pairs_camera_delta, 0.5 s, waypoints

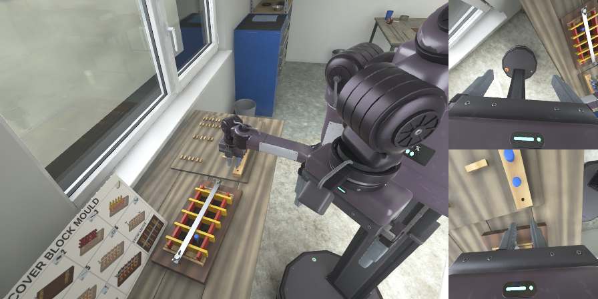R 40 64 1030, 5 75 66, 89 27 -38, 26. L 164 116 359, 6 75 66, -55 -53 65, 110. Base. Camera 854, -5 -75 -66

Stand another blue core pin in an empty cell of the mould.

R: position x=+30 y=-37 z=+56 rotation rx=+0.3 ry=+0.1 rz=+0.0 | L: position x=+0 y=+0 z=+0 | base forward=+0 left=+0 turn_left=+0.0
